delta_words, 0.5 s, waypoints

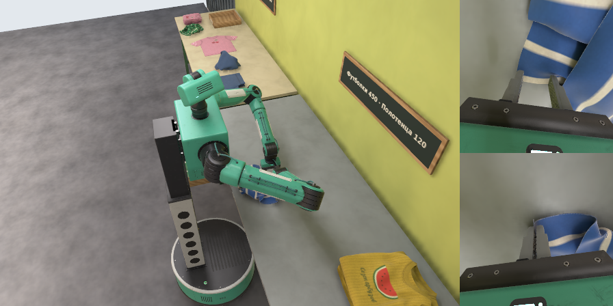R 181 1460 1198, -3 100 9, -100 -2 -9, 3. L 156 1475 1396, 0 100 0, -99 0 -16, 42. Base. Camera 2297, -4 68 74, 100 6 0

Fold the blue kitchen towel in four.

R right 0 tipaway 0 close 3 L down 4 tipaway 0 B500500500
